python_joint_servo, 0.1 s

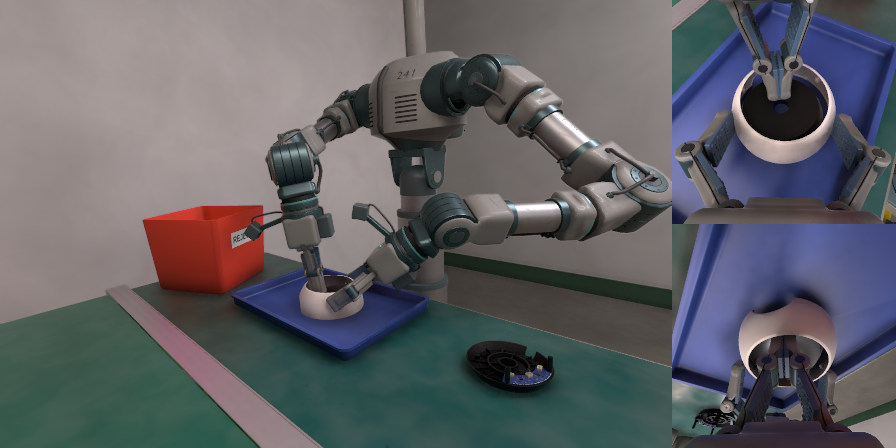R joints 69 -15 -78 53 -112 87 109, 467 183 36, -10 9 -99, -69 -72 1, 0. L joints -1 49 -15 116 -105 45 -37, 438 210 28, 47 -66 -59, -81 -58 0, 96. Torso joints 321. Camera 768 681 264, -56 -80 -19, -81 58 -6
right.servo_j([1.210, -0.264, -1.361, 0.918, -1.961, 1.526, 1.900])
right.gripper.move(0.000)
left.servo_j([-0.011, 0.862, -0.269, 2.022, -1.840, 0.779, -0.651])
left.gripper.move(0.096)
torso.move(0.321)

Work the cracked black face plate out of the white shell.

right.servo_j([1.212, -0.248, -1.365, 0.952, -1.963, 1.533, 1.917])
left.servo_j([-0.012, 0.866, -0.267, 2.021, -1.831, 0.781, -0.656])
